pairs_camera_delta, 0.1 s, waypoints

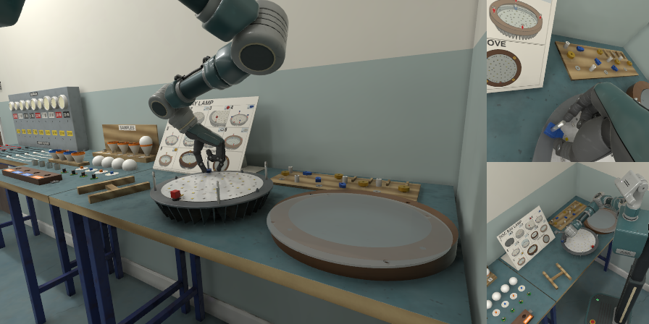R -92 16 824, 3 95 31, 98 -9 20, 15, tips 15 26 124, 15 67 125, 6 43 74, -10 40 66, -21 39 60. Base. Camera 249, -5 -98 -21

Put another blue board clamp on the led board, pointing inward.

rotation rx=-0.4 ry=+0.2 rz=-0.6 grip=+1 thumb thumb_x=+0 thumb_y=+0 thumb_z=+0 index index_x=+0 index_y=+0 index_z=+0 middle middle_x=+1 middle_y=+0 middle_z=-1 ring ring_x=+0 ring_y=+0 ring_z=-1 little little_x=+0 little_y=+0 little_z=-2 | base forward=+0 left=+0 turn_left=+0.0
